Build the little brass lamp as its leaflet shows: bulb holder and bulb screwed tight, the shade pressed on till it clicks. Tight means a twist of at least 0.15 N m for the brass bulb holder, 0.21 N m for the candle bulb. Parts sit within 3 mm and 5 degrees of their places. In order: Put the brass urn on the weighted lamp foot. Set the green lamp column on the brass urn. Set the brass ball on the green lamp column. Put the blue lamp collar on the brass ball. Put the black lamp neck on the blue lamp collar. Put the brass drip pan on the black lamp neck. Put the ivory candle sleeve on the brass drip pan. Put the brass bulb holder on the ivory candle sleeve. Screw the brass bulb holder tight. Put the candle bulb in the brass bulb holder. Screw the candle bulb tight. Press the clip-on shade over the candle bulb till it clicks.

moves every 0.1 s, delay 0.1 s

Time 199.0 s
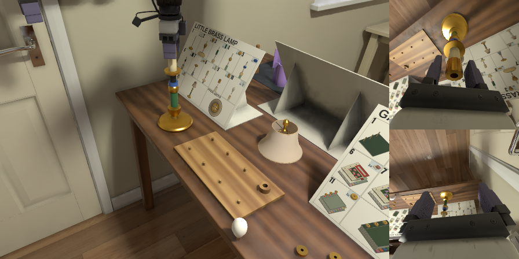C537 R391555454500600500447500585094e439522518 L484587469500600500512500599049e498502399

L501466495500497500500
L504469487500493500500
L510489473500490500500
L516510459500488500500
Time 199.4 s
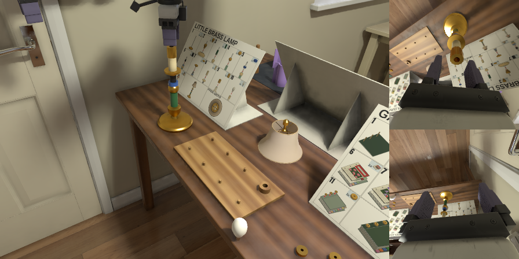C537 R390555454500600500447500585094e440522518 L485575467500600500508500600049e497494394

L519522451500486499500
L518523450500486499500
L517523450500486500500
L518523451500487500500
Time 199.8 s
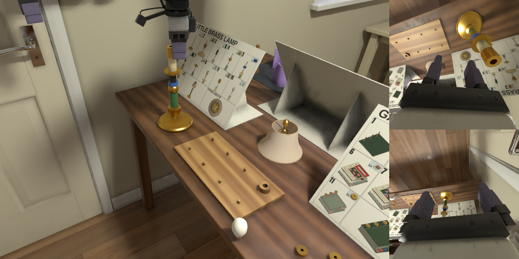C537 R391555454500600500447500585094e439522518 L492581448500600500489500599049e508497378

L519523450500487500500
L518523451500486500500e544511469
L517522451500486500500e549513471
L518522451500486500500e547510475
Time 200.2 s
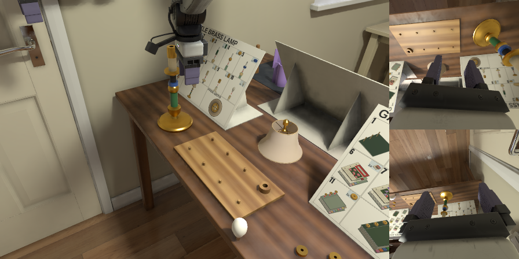C537 R391555454500600500447500585094e439522518 L499591428500600500470500595049e525500364

L518522450500487500500
L517523450499487500500
L517523451499486500500e541505485
L518522452500486500500e543508488
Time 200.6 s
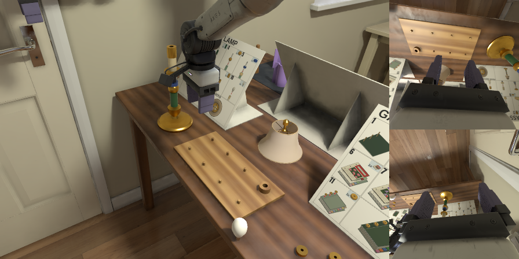C537 R391555454500600500447500585094e440522518 L507600407500600500452500588049e543503355

L518522451500486500500
L518522450500486500500
L517522450500487500500
L518522450500487500500
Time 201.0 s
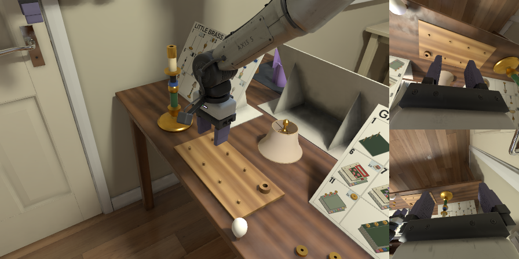C537 R391555454500600500447500585094e440522518 L514610387500600500435500576049e559505351

L517522451499486501500
L517522452499486501500
L518522451500487500500
L517522452500487500500
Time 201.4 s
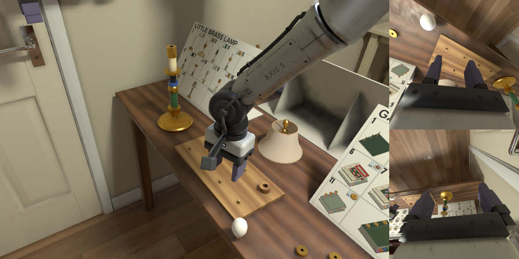C537 R391555454500600500447500585094e440522518 L522619367500600500421500561049e566506350

L513525460499489500500
L510527472499492500500
L505522486500496500500
L502514494
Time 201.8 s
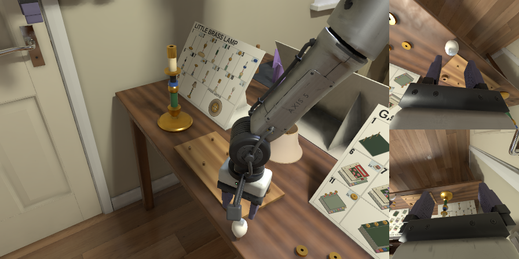C537 R391555454500600500447500585094e440522518 L528629350500600500412500548049e567511353

L499507499
L499504500
hold
hold
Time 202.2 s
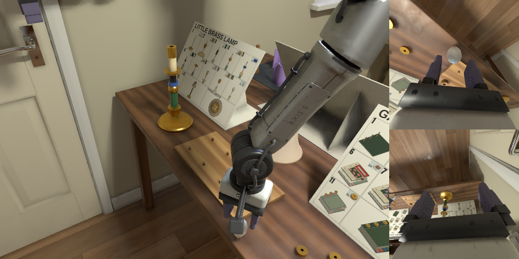C537 R391555454500600500447500585094e440522518 L529633349500600500412500547049e566515355

hold
L500507500500500500496
L500515500
L500522501
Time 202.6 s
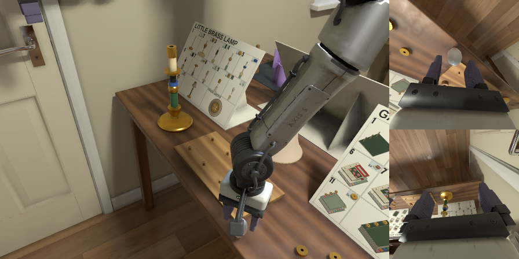C537 R391555454500600500447500585094e440522518 L529635348500600500412500547049e566516355

L500523501e490520515
L500521500e491518514
L500516499
L501509499
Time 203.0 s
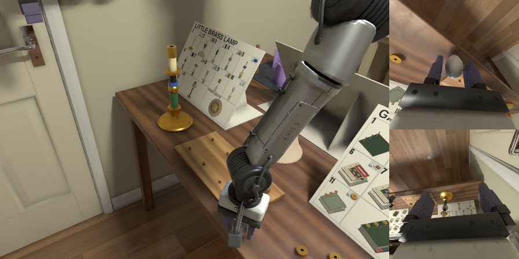C537 R391555454500600500447500585094e440522518 L529644348500600500412500547045e562524361

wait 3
L500500500
hold
L500500500500500500483
hold
hold
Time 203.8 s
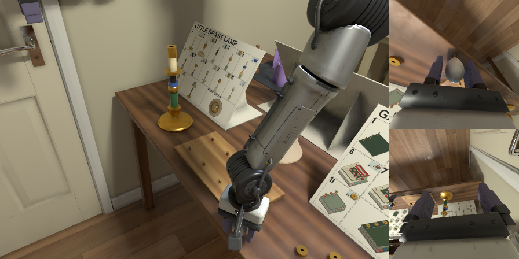C537 R391555454500600500447500585094e439522518 L529646348500600500412500547045e562526363

hold
hold
hold
hold
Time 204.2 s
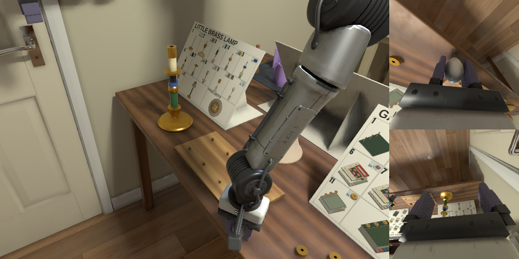C537 R391555454500600500447500585094e439522518 L529646348500600500412500547034e562526363

L500500500500500500491
L500493500
L500481500
L498468503500497500500
L495459511500493500500
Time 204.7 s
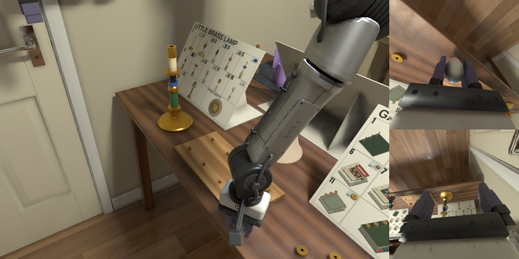C537 R391555454500600500447500585094e440522518 L529641348500600500412500547034e563523360

L493456521500489500500
L491456529500485500500
L488459535501483500500
L485463540501483500500e504484493
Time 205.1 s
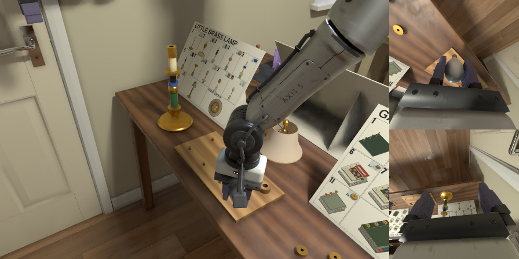C537 R391555454500600500447500585094e439522518 L526623358500600499405500531034e568508351

L484468544501483499500
L483471546500483500500
L483474547500483500500
L483475548500483500500
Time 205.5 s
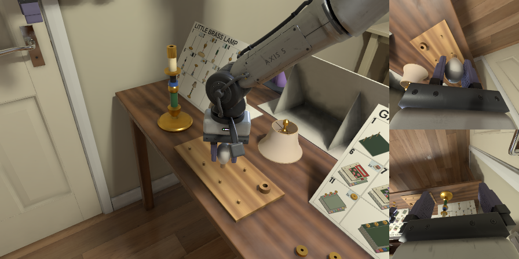C537 R391555454500600500447500585094e440522518 L519609375500600499400500507034e569504349

L483475548501483500500
L483474548501484500500
L483474547500484500500e478506506
L483474547500483500500
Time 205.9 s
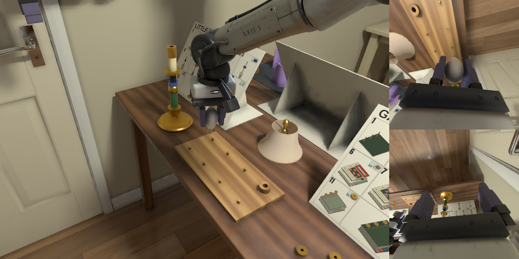C537 R391555454500600500447500585094e440522518 L512598395500600500401500483034e565506351

L483474546500483500500
L484474547501483499500
L483474547501483500500
L483474547500484500500
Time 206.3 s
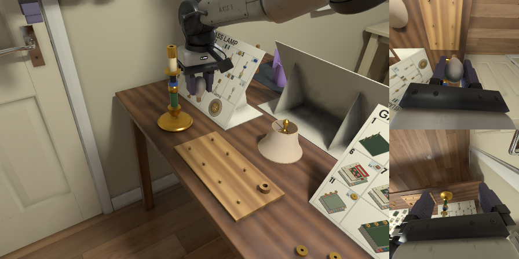C537 R391555454500600500447500585094e440522518 L504587415500600500409500459034e554510355

L483474547500484500500
L483474547500483500500e463511524
L483474547500483500500e462510527
L483474547500484500500e463510530
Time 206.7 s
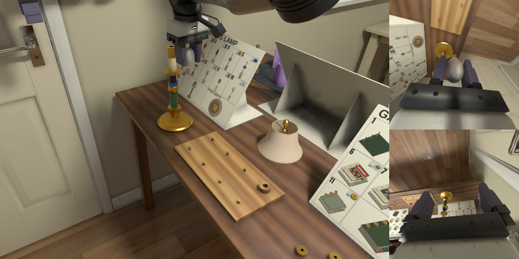C537 R391555454500600500447500585094e439522518 L497576434500600500421500439034e540516363

L484475547501484500500e465510533
L484478546500484500500
L485483542500485500500
L486489539500487500500
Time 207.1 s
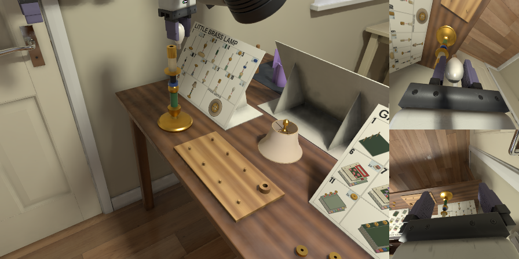C537 R391555454500600500447500585094e439522518 L490566453500600500437500422034e525520376

L488495534500489500500
L489499530500491500500
L491502523500493500500
L495506514501495500500
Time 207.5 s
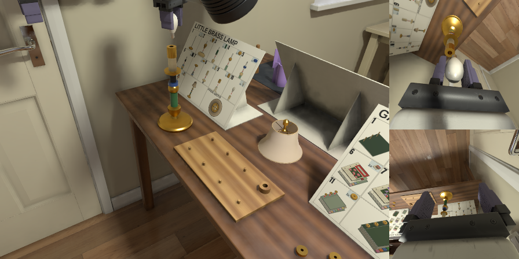C537 R391555454500600500447500585094e439522518 L485564467500600500450500413034e516524390

L498507507
L500506502
hold
hold
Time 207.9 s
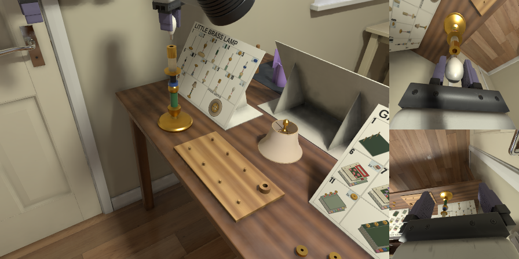C537 R391555454500600500447500585094e439522518 L484567470500600501453501412034e515526394

hold
hold
L499505500
L499510499
L500512499
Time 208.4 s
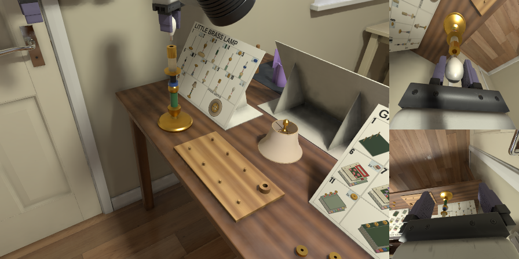C537 R391555454500600500447500585094e439522518 L484568470500600501453501412034e515526394

L501511500
L501509500
L500508500
L499507500
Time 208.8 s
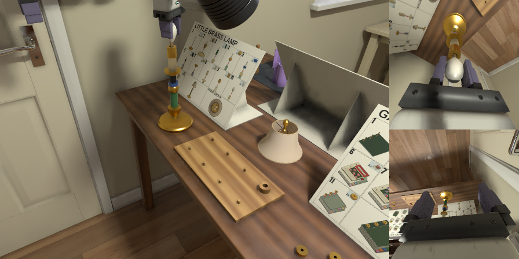C537 R391555454500600500447500585094e439522518 L484572469500600501453501412034e517528394

L500506500
L500503500
L500502500
hold
hold
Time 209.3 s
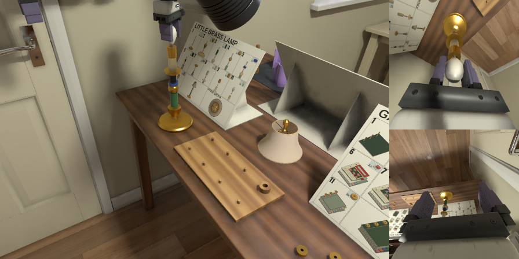C537 R391555454500600500447500585094e440522518 L484574469500600501453501412034e517528394

L500502500499522501500
L500502500499545501500e483478495
L500502500499556501500
L500502500499557501500
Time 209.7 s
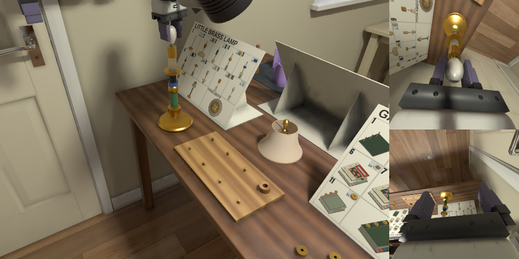C537 R391555454500600500447500585094e440522518 L484574469500600501422501437034e514524393

L500502500499557501500
L500502500500557501500
L500502500500557501500
L500502500500558501500
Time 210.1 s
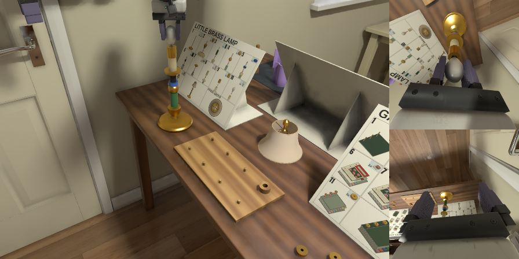C537 R391555454500600500447500585094e439523518 L484574469501600501401501513034e507514392

L500502500500558501500
L500502500500557501500
L500502500500557501500e486475506
L500502500500557501500
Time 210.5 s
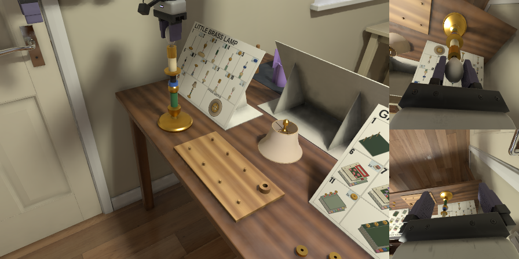C537 R391555454500600500447500585094e439523518 L484574469501600500442501581034e501504393

L500502500501557501500
L500502500501557500500
L500502500501558500500
L500502500501558500500
